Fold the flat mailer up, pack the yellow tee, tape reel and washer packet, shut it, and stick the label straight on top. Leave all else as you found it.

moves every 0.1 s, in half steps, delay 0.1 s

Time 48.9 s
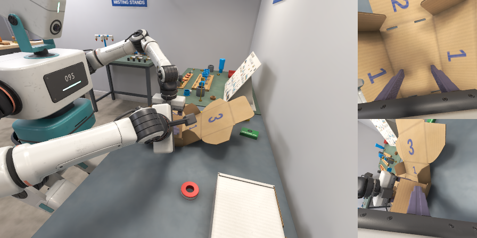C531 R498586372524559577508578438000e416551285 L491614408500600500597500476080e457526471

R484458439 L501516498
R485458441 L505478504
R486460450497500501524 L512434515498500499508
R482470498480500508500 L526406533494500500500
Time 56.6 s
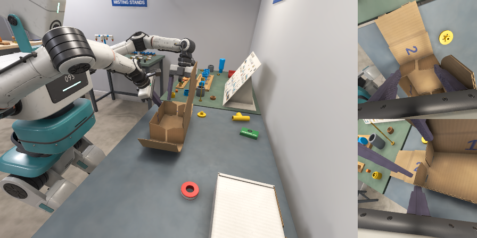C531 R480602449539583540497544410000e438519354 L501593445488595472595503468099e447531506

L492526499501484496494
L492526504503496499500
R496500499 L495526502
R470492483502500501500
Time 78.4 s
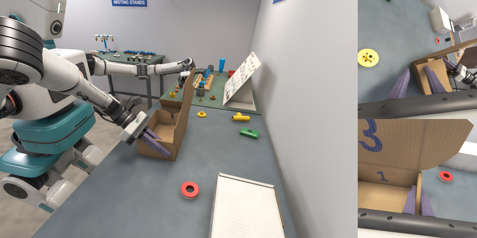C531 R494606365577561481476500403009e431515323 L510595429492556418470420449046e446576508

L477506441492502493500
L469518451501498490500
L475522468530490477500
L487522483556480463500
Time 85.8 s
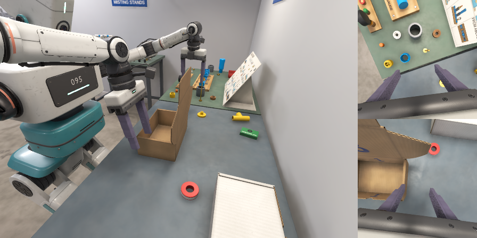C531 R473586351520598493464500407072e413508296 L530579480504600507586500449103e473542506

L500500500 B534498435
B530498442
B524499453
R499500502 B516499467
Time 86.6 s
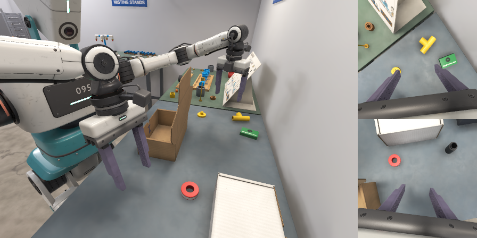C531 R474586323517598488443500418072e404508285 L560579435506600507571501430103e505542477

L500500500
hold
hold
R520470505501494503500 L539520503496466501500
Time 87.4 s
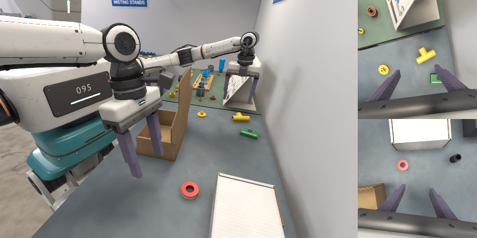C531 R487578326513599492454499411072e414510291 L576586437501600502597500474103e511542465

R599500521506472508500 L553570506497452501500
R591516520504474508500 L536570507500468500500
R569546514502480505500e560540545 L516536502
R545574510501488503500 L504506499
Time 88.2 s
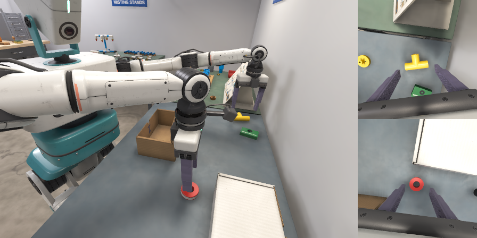C531 R510598331506600498475500403072e436527304 L584598438500600500600500499103e514545457

hold
hold
L499524504
L495548507498502499495
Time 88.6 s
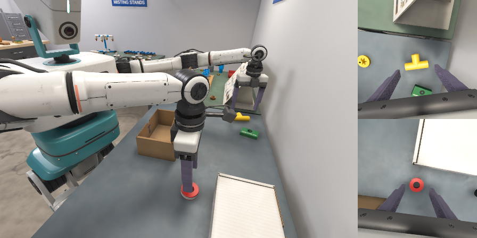C531 R510598331507600498475500403072e436527304 L584599438500600500600500499103e513546458

R500500500 L497558508
L499554502
L499544497500500500495
L500530500
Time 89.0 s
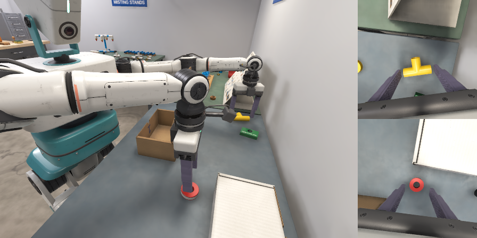C531 R510598331507600498475500403072e436526303 L584611438500600500600500498092e513552462

L499514502
L500506500
hold
L500500500500500500495
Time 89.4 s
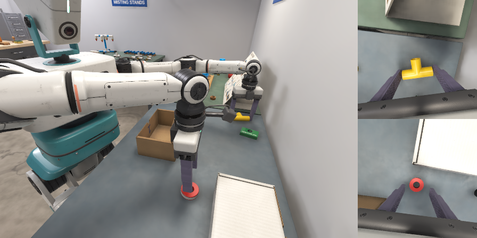C531 R510598331507600498475500403072e436526303 L584613439500600500600500498092e513553462

hold
L500498500500500500495
hold
L500500500500500500495
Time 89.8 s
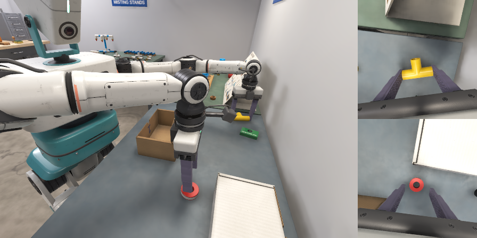C531 R510598331507600498475500403072e436526303 L584613439500600500600500498084e513552462

hold
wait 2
R501524503500498500500 L500482500500500500506
R501548504500498500496 L497460501500502500500
R501560503 L482434504500512500500
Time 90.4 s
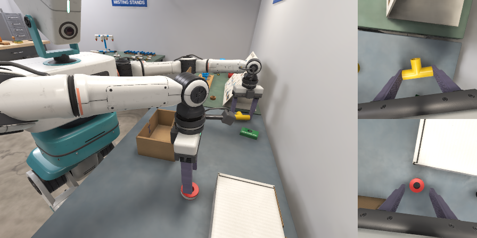C531 R510603331507600498476500403072e436529303 L584609439500600500600500497084e513551462

R504554499 L460418511500526500500
R502542501 L434432517496548501500
R502530501498500499496 L415458518493566502500
R502516501 L403472522493576502500
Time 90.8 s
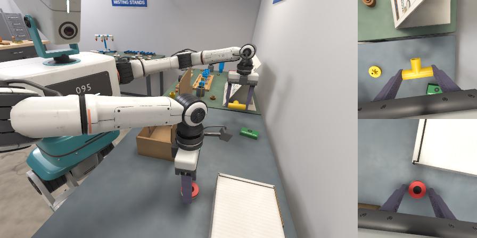C531 R510612331507600498476500403064e438534303 L571595442501600497593498464084e506548478

R500506500500500500496 L396472522493582502500
L393474521492584499500
R500500500501500498496 L393480521491582497500
L393486521491582495500
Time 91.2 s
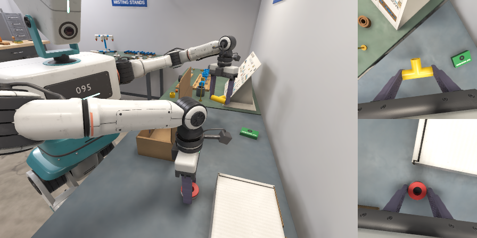C531 R510613331507600498476500403056e438534302 L548590447501600492555493417084e493551496

R501498498500500500496 L391490520489582494500
L391492520492574493500
R500500500500500500496e500500500 L391494518494564492500e423524549
Re501494504 L395498509497554490500
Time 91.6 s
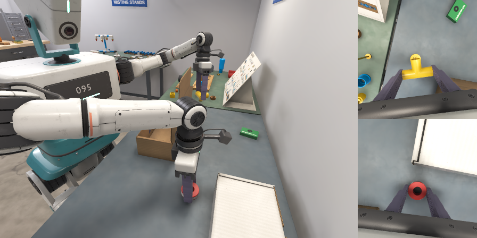C531 R510613331507600498476500403053e438534302 L524588452503599486503486401084e475555508

R500500500 L398500495498544493500
L408500467499532496500
L419500435501520498500
L439500410504510501500
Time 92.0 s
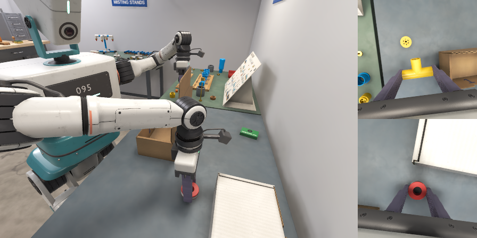C531 R510613331507600498476500403052e438533303 L504588445505599485478487403084e469558512

L460500399506504502500
L470500394506502500500
L471500392506502500500
L468500393506502500500e602458405
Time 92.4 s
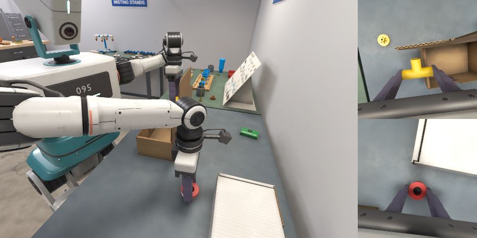C531 R510613331507600498476500403052e438533303 L497588423505599491476493403084e490550498

L461502395508500501500e594452385
L455504399509500503500e582458377
L452508402509500505500e566464371
L445524410504500506500e546476383
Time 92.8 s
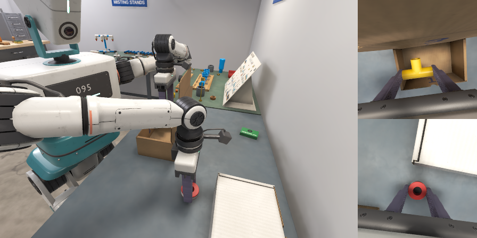C531 R510613331507600498476500403052e438533303 L487589401503600499476500403084e508540470

L439540421502500507500e533490397
L449568446e523516430
L470592472e515538465
L486582491e509540493
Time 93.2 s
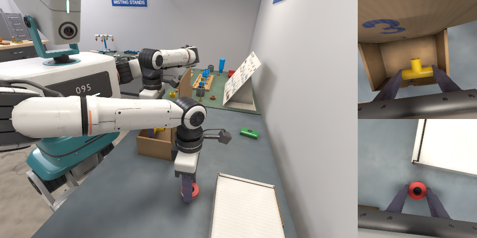C531 R510613331507600498476500403052e438533303 L477603389501600501476501403084e514542454

L496554499e504528501
L500532500e502518505
L500518500500500500511e501506503
L500510500e501502503
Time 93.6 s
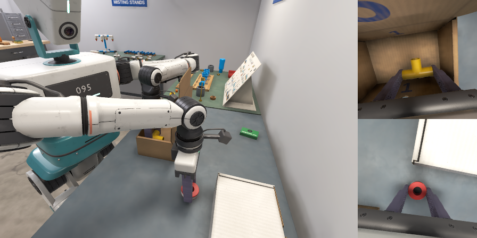C531 R510613331507600498476500403052e438533303 L477611389500600500476500403084e514547454

Le501504498
hold
hold
hold
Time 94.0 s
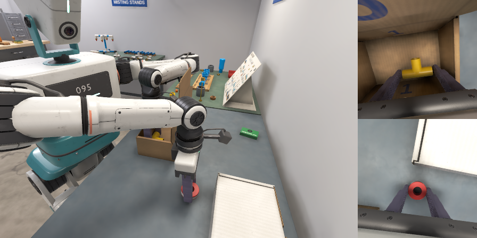C531 R510613331507600498476500403052e438533303 L477612389500600500476500403095e515547453

hold
hold
R499482497 L506456502
R496462492 L510412508500500500496
R483434481504500499500 L520400520
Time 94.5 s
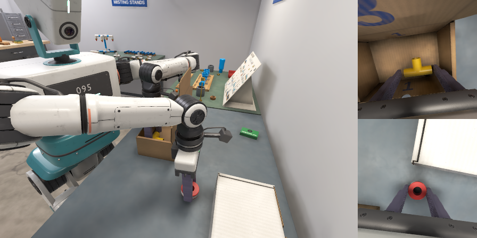C531 R510609330507600498476500403052e437531302 L478602390500600500476500403095e514543455

R466418475507500498500 L531412537500500500500
R445416480508500496500 L540444559496498499500e471490587
R428428493508500496500 L546474580493500495500
R414448514504500495500 L548490592491500495496
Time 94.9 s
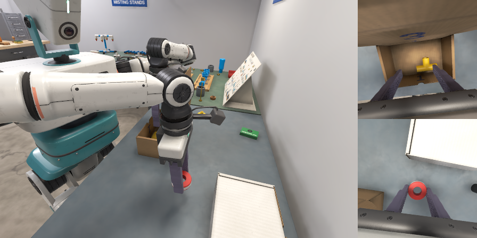C531 R499592327511599503476506403052e424522291 L486589402502600496476497403091e507541473

R410470531498500495500e435456468 L548494592491500495500
R420486552494500494500e457456495 L543496594493500495496
R437494569493502495500e483460517 L538498596494500498500
R463498586492500497500 L533500599494498500496
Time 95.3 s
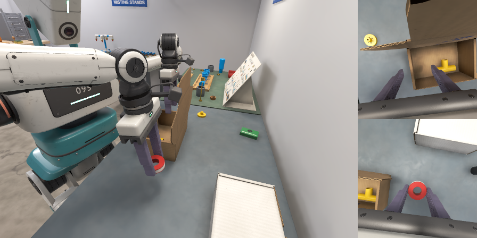C531 R482587337516599500476504403052e414512289 L496588422504599489476491403083e489550499

R483500600492500499500 L528500599494498500500
R505502606 L531502596496500501496
R522500606498500499500e551488582 L542502591497500501500
R531502604e550494586 L556500580498500499496
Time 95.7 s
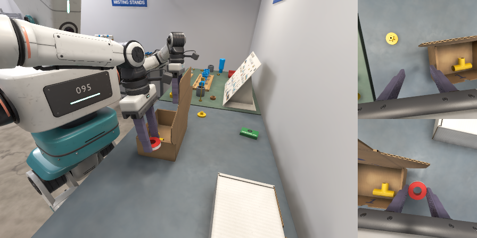C531 R482587359516599495476499403052e425508305 L503588443503599484476486404075e469557512

R532508601e547504583 L573500564501502498500
R535530587e546520574 L589502530504504495500
R536554570e544532562 L599502495507508492500
R532578541e539540539 L602502475506510489500
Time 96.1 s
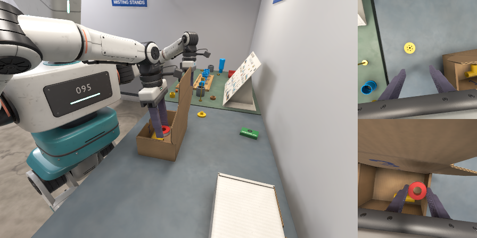C531 R489594379516599495476499403052e435512323 L521588451505599485473487405071e472555510

R525592513e534552512 L601502466505508487500
R515576499e528554493 L596508452504508482497
R507550498 L590512439504508476500
R503528499 L586512433503510474500
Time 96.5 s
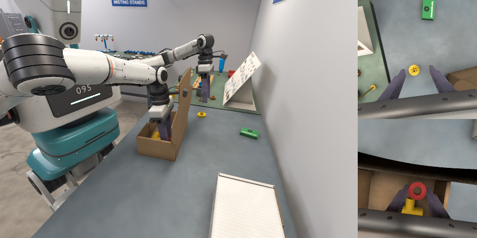C531 R493610381517598495476500403052e441522324 L542590442515598488466494406071e485552502

R500516500500500500512 L584512430501510475500
L583516430496510475500
L579520427494510475500
L576524425492510476500e528500470
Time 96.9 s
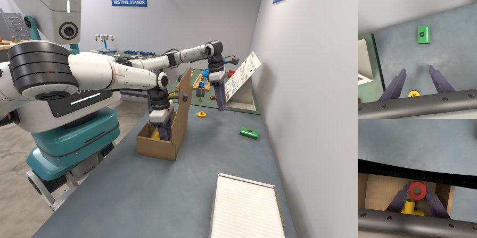C531 R493612381517598495476500403065e442523324 L560593428531594485458500409068e494552494

L574526423489512477500e525498473
L575526421487512476500
L569524425488512479500
L541516451492508487500
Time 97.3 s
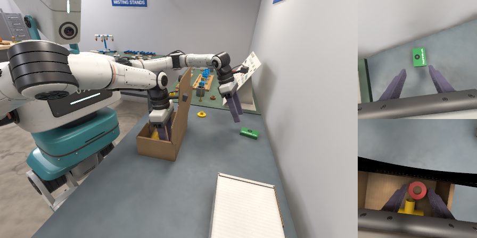C531 R493612381517598495476499403064e442523324 L576599413544587475451500413068e500552488

hold
L501500492
L500500494
R500496500 L502504494
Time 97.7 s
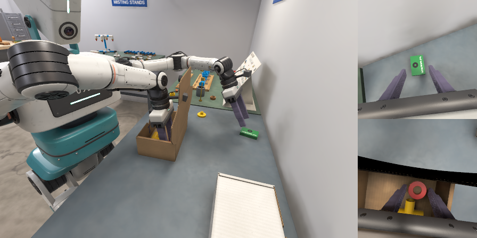C531 R493612381517598495476500403064e442523324 L577600411546585474450500413068e500553487

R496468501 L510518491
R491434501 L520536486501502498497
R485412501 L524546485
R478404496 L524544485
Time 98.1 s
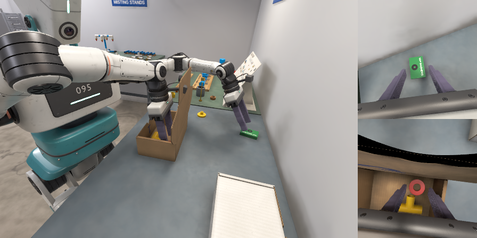C531 R491599381517598495476500403064e439517323 L581606408546585473449500414068e502554484

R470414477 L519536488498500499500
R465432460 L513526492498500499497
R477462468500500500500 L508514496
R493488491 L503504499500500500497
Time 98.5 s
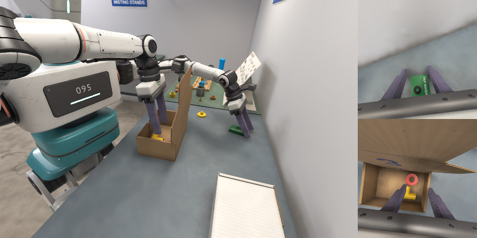C531 R485584375518598496476500403064e432510316 L584612406546585473449500414062e504556481

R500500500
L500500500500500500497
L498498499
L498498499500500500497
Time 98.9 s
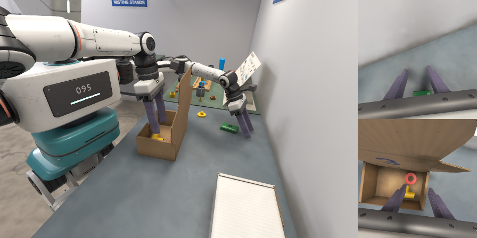C531 R485584375517598496476500403064e432510316 L584612406546585473449500414056e504556481

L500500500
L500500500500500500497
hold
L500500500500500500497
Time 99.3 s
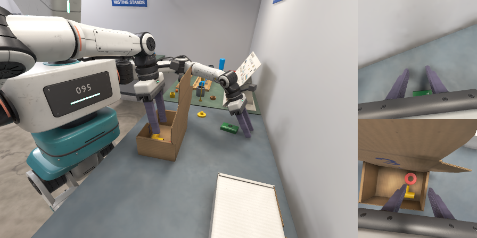C531 R485584375517598495476500403064e432510316 L584612406546585473449500414050e504556481

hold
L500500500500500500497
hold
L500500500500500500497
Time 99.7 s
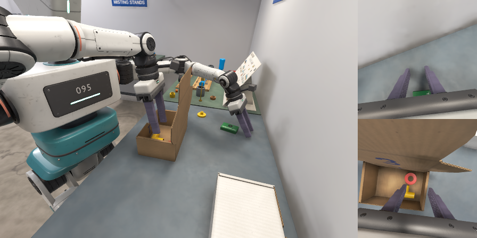C531 R485584375517598495476500403064e432510316 L584612406546585473449500414044e504556481

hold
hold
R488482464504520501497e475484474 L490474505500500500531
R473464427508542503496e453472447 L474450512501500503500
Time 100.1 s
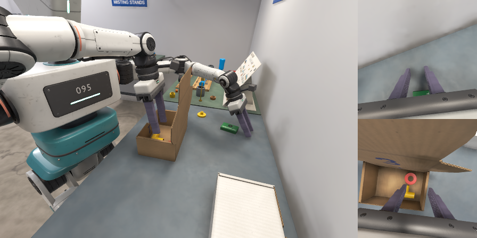C531 R484583372516599495470500405064e430509314 L583611407546585473449500414041e504555482

R470456411508554503500 L447450523508502513500
R474458412507556505497 L422472534517504525500
R483458411507560505500 L412498543519504530500
R486458410505564504497 L418514545516502527497
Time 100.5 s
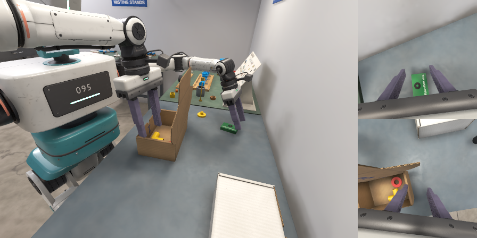C531 R479573352512599496433505426057e418504301 L568604414532593480447500415072e501553486

R487458411504566506500e454484473 L454530526509502516500
R488460409504568506497e457486478 L492540506504500508500
R495464407505568504500e462490480 L506540496501500503496
R500472411503564503497e474492484 L508528496502500501497
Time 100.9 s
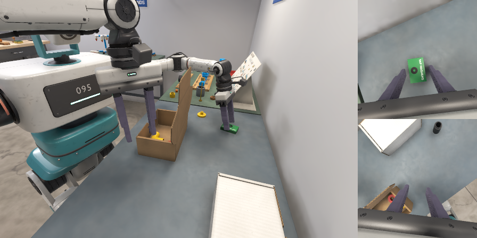C531 R476565332507600495405505469051e409502295 L563611416525595484447500415068e501554486

R501484445499540502500 L505514498
L503506499500500500497
hold
L499500502500500500497
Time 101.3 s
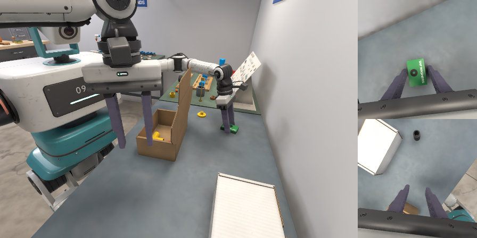C531 R477563325505600494401504487048e407501294 L564613416525596484447500415063e501554486

hold
R500500500500500500500 L500500500500500500497
hold
L500500500500500500497
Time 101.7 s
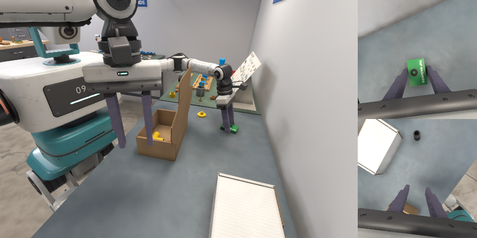C531 R476563325505600494401504487048e407501294 L564613416525596485447500415057e501554486

hold
L500500500500500500497
hold
L500500500500500500497
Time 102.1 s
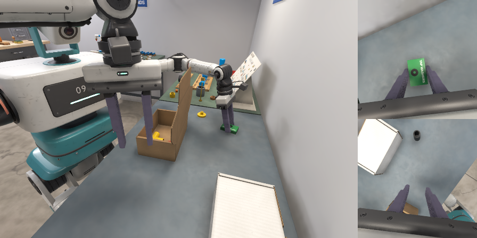C531 R477563325505600494401504486048e407501294 L564613416525596485447500415049e501554486

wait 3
R504492470499522502497 L501482498
R507484439501546503500 L499460497
R505482425501554503500 L497434490
R505482425499554502500 L495414485e511476483
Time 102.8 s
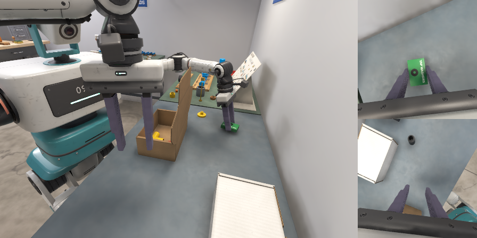C531 R478560316502600494400502509048e406501293 L564607416525596485447500415049e502552485

R507482426499552502497 L494404481e512468479
R507482426499552502500 L492406482
R507484428499554504497 L492406480
R507484434497550503500e516500510 L493412483
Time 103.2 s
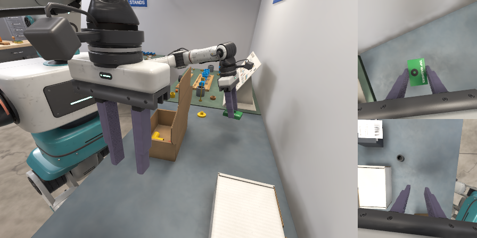C531 R479556300498600495412500548039e408503293 L562586412525596485447500415049e505546479

R504490459497530501497 L496446488
R501496485
L502500501
hold
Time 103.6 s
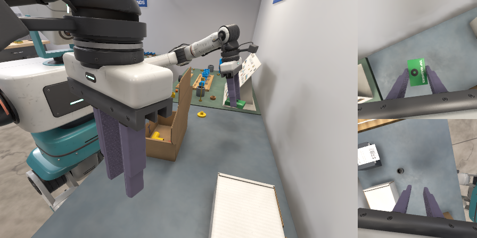C531 R480555293495600495423500563036e409503294 L561577410525596485447500415049e506543477

B499500501
B495500509
B488500523
R501498504 L499500504 B480499538
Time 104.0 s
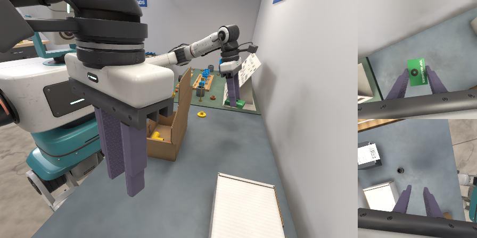C531 R480555295496600494421500562036e410503296 L560577414525596485448500414049e501543481

R501498504 L498500506498500499500 B473499551
B468498561
R501500503 L499498502 B465498567
B465498569
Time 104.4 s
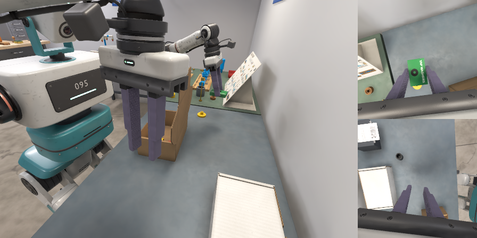C531 R485555317496600494412500548036e417503307 L544577447528596489463500407049e472543506

B466498566
L500500500 B469498560
R499500497 B474498550
L501500498 B482499536
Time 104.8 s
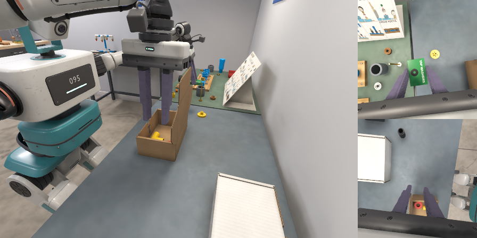C531 R486555343498600493405500530036e421503319 L518577482529595494482500402049e438543525

B490500521
R501502496 L504502495
hold
hold
